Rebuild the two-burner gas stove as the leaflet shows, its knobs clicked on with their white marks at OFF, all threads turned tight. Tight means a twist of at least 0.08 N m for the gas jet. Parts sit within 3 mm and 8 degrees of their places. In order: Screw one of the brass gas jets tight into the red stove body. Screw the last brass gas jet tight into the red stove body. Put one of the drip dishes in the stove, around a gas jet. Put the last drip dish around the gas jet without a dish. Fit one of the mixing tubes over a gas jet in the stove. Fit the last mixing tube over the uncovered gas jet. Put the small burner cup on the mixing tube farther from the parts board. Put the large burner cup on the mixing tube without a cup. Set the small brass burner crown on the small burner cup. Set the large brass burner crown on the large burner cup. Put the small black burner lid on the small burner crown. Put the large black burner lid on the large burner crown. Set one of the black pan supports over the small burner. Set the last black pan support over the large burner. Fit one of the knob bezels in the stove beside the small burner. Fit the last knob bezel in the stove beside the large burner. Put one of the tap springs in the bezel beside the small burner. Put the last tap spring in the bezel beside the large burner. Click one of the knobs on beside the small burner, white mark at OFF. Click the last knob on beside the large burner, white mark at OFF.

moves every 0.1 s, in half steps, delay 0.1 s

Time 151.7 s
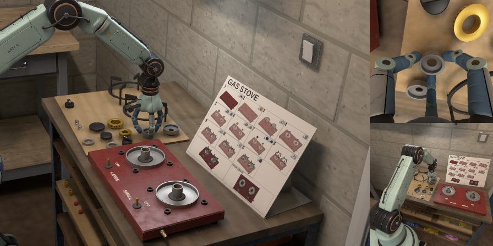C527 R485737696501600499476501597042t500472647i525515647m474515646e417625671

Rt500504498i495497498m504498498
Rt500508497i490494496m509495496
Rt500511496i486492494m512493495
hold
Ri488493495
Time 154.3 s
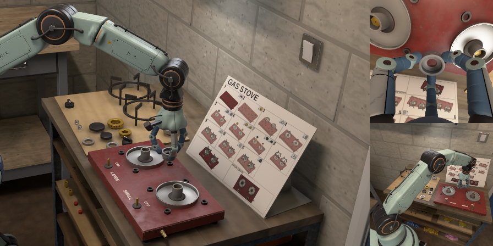C527 R505713613500600500476501597040t500474646i524514646m475514646e423627632

R526502395
R523506408
R519508425
R513514451
R506516476
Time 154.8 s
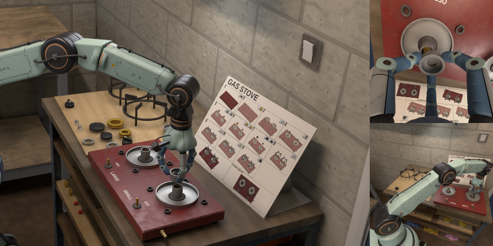C527 R510715591500600499476501597040t500474646i524514646m475514646e428642619

R502510493
R502502499497500500500
R500500500
hold
R500502500
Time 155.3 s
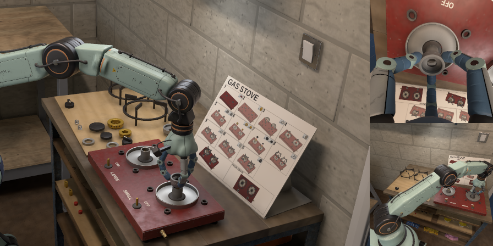C527 R510716590500600498476502597040t500474646i524514646m475514646e429643619

R500506500
R500512500
R500514500
R500512500
R500512500
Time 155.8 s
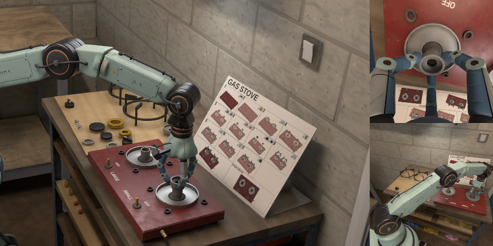C527 R510719590500600498476502597040t500474646i524514646m475514646e429643619

R500510500
R500506500
hold
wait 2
Rt500505499i494496498m506496498
Rt500499500i499500500m501500500
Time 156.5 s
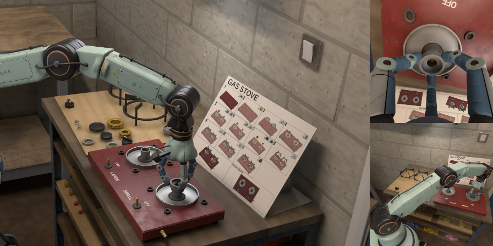C527 R510720590500600498476502597040t500474646i524514646m475514646e429644619

Rt500498500i502501500m498501500
Rt500496500i503502500m496502500
Rt500492500i506504500m493504500
Rm495503500
Ri504502500m498502500
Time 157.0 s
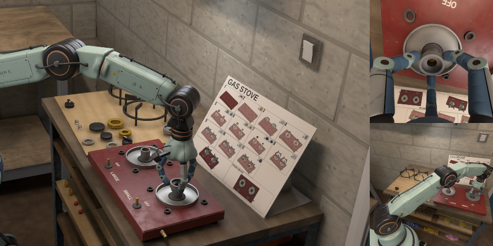C527 R510720590500600498476502597053t500466647i529517647m469517646e429644619

hold
hold
hold
R498484501t500492500i507503500m493503500
R499466508
R498460534i505503500
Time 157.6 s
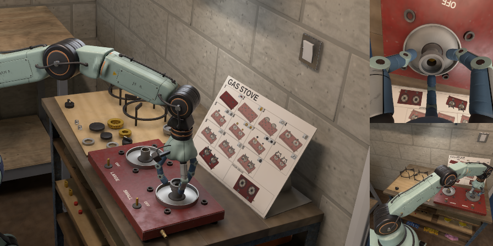C527 R510718590500600498476502597064t500460647i535520647m466520646e429642619

R497462564
R495472586
R494480600500502500500
R494488606501504502500
R494494606501506502500
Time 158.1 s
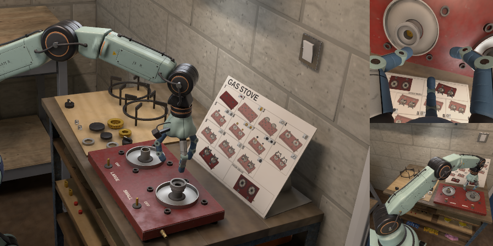C527 R509710611501600498477502597072t500456647i538522647m462522646e425631632

R495498607500506500500
R494498606500504500500
R495498607503504500500
R494500606503506500500
R494500606500506500500
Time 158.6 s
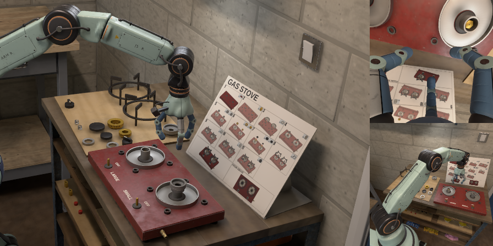C527 R508710640501600499482501598072t500456647i538522647m462522646e423626646

R495500607500506500500
R496500605503506500500
R494502603503506500500
R494504606500504500500
R494508606500504500500
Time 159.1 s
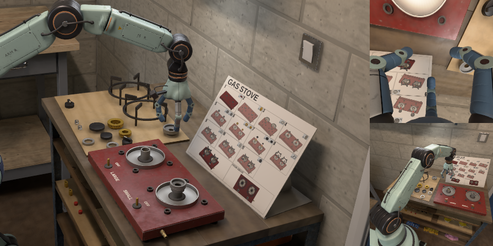C527 R507710670501600499488501599072t500456647i538522647m462522646e423628659

R494518606503506500500
R496526602503506500500
R496538593500504500500
R496552583500502500500
R499562559502502499500
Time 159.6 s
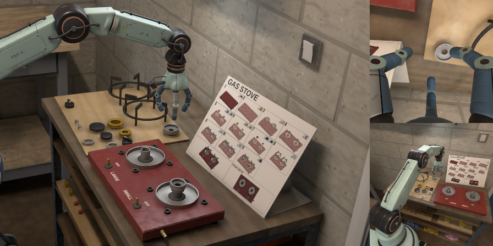C527 R505717697500600499492501600072t500456647i538522647m462522646e425638672

R499564535502502499500
R500552516
R500540506
R500520500
R499506498
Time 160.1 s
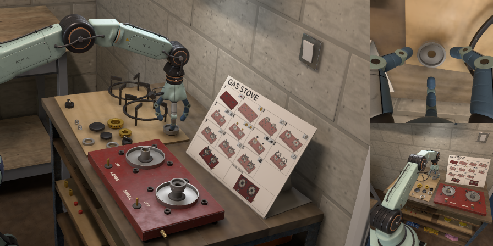C527 R505731705501600499493501600072t500456647i538522647m462522646e427645675

hold
hold
R500512500
R500524500
R501528502
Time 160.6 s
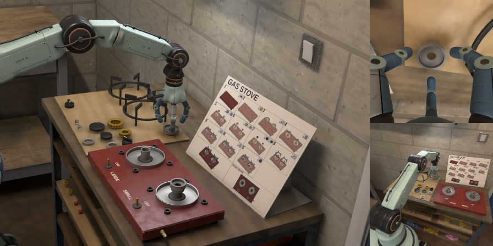C527 R505733704501600499493501600072t500456647i538522647m462522646e427646675

R500524500
R500514500
hold
hold
Rt500505500i496497500m504498500
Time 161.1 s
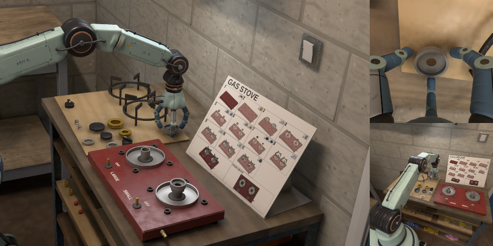C527 R505737705501600499493501600072t500456647i538522647m462522646e428648675

hold
Rt500505500i496497500m504498500
Rt500505500i495498500m504498500
Rt500505500i495498500m504498500
Rt500505500i495498500m504498500
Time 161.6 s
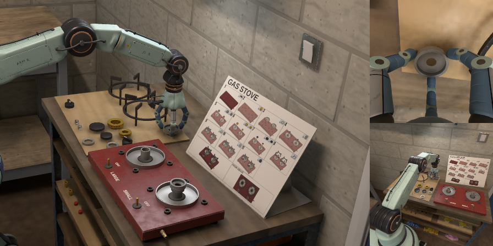C527 R505737705501600499493501600058t500464647i532518647m467519646e428648675

Rt500501500i500499500m504498500
Rt500502499i498498499m501500500
Rt500506499i493496498m506497499
Rt500510497i488493496m510494497
Rt500511497i486492496m513492496
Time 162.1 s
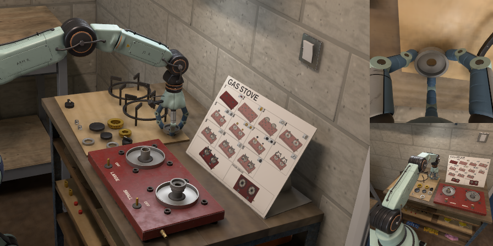C527 R505737705501600499493501600054t500466647i530518646m469518647e428648675

hold
hold
R500480500
R500458497i488492496
R497438487
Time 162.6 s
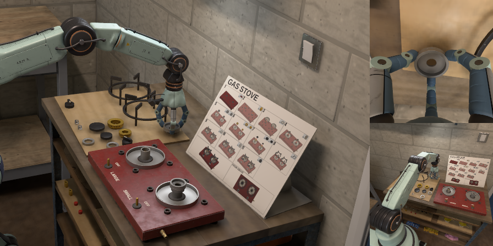C527 R505733704501600499493501600053t500466646i529518646m469517646e427645675

R490424474
R484426451
R479438431
R475456416
R471470406500500500500
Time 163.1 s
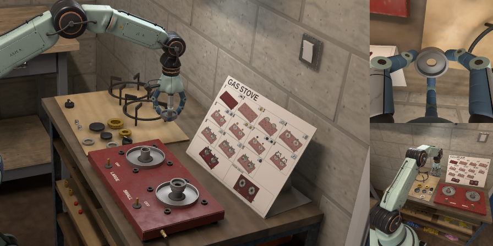C527 R500716689501600500493501600053t500466646i530517646m469517646e420627666

R470482402
R470490399
R469496400
R469498397
R469500397
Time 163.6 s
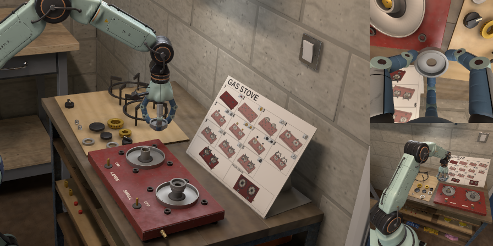C527 R492713662501600500493500600053t500466646i530517646m469517646e412614654

R470502402500500500500
R475504413
R479508431
R486512456
R493516480
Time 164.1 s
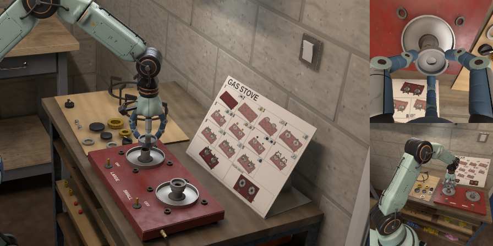C527 R485715641502600500493500600053t500466646i530517646m469517646e409610645

R498512494
hold
R500500500
Ri487494496m513493496
hold
R500506500
R499512498500500497500
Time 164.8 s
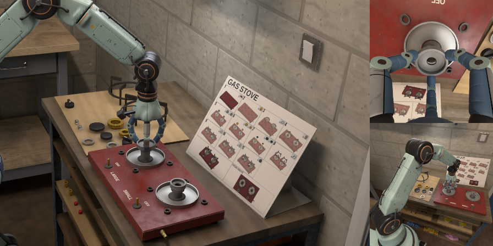C527 R485717640501600500493500600053t500466646i530517646m469517646e410610645

R499514498
R500510500
R501510502
R500510500
R500510500
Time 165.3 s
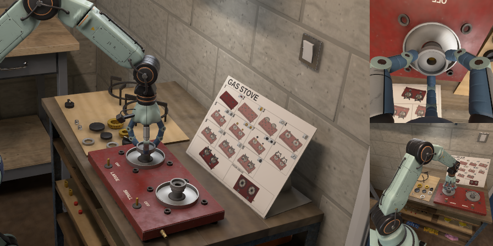C527 R485719640503600500493500600053t500466646i529517646m469517646e410611645

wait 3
R501508502
R500508503
hold
R498508501
R497508500
R499508498
R502508499
hold
R501508502
hold
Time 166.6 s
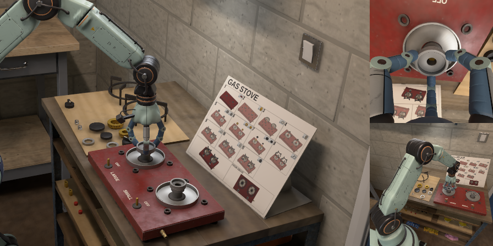C527 R485720640503600500493500600053t500466646i529518646m469517646e410611645

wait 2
R500500500
R500492500
R500486500
R500484500
R500490500
